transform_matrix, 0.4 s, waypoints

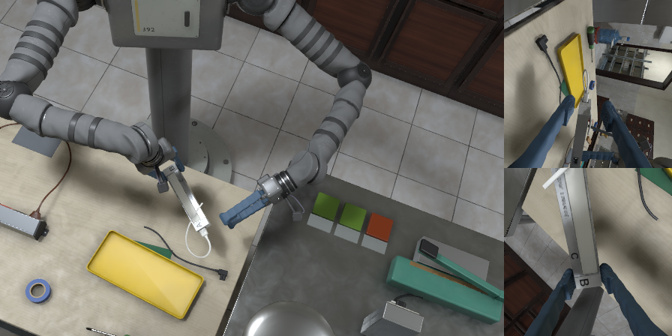R 471 18 138, -16 29 -94, 45 -83 -33, 39. L 618 175 154, 45 -82 -35, 17 -31 94, 44. Camera 1178 53 1616, -44 11 -89, 4 99 11
right matrix: 0.877 0.452 -0.164 0.471 0.481 -0.827 0.291 0.018 -0.004 -0.334 -0.943 0.138; gripper: 0.039
left matrix: 0.877 0.169 0.449 0.618 0.480 -0.310 -0.821 0.175 0.000 0.936 -0.353 0.154; gripper: 0.044

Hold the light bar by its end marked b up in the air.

right matrix: 0.878 0.450 -0.165 0.471 0.479 -0.827 0.293 0.017 -0.005 -0.336 -0.942 0.140; gripper: 0.029
left matrix: 0.877 0.167 0.450 0.619 0.480 -0.307 -0.822 0.175 0.001 0.937 -0.350 0.153
